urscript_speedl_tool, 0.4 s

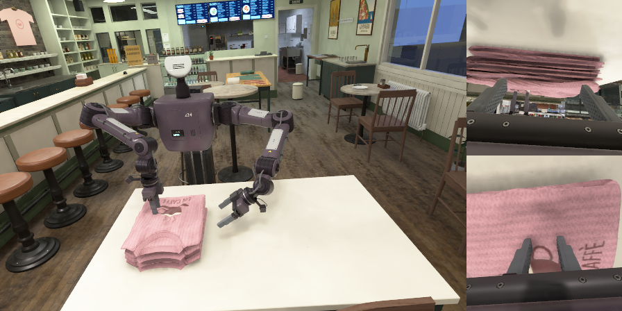R -375 657 934, 0 100 0, -1 0 100, 36. L -91 652 860, -82 58 0, 0 1 -100, 108. Base. Camera 752, -3 42 91, 100 7 0

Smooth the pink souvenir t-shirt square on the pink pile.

speedl(in_tool([0.017, -0.034, -0.034, 0.00, 0.00, 0.00]), a=5) # right
rq_move(180) # right
speedl(in_tool([0.000, -0.001, 0.000, 0.00, 0.00, 0.00]), a=5) # left
rq_move(6) # left
set_base([0.000, 0.000, 0.000])
